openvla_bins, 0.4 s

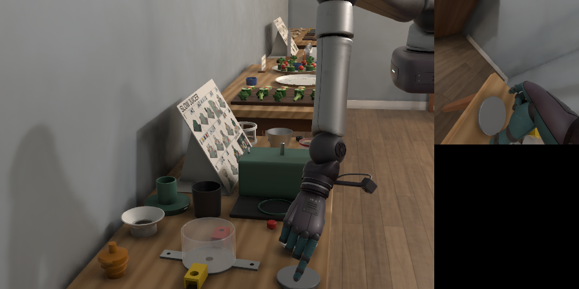R 170 237 1058, -23 90 36, -26 30 -92, 72, tips 15 -12 123, 15 106 124, 6 43 74, -10 40 66, -22 39 59. Base. Camera 603, -3 -95 -30

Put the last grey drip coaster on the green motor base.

127 148 136 127 126 127 192 128 128 128 128 128 128 128 128 128 128 128 128 128 128 128 128 128 128
